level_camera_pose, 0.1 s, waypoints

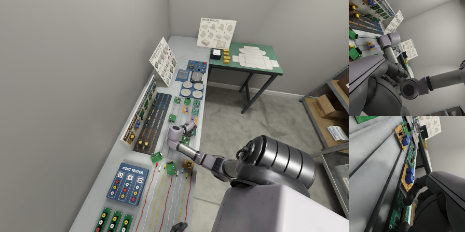R 136 794 376, 56 82 -10, 34 -13 93, 16, tips 16 25 108, 23 68 109, 5 44 75, -11 40 66, -27 38 60. L 51 570 -166, 92 -22 32, 28 -19 -94, 96, tips 15 12 123, 26 -105 124, 5 -106 125, -16 -106 122, -40 -102 103. Base. Head -57 57. Camera 805, 0 84 54, 100 0 0
R534699344556582490534487593016t500500500i500500500m500500500r500500500l500500500 L513643209592478532528481406096t500500500i500500500m500500500r500500500l500500500 B500500500 E500500

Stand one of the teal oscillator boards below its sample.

R534698344555583490535488593010t500502500i500493500l500500499 L513642209 E502500
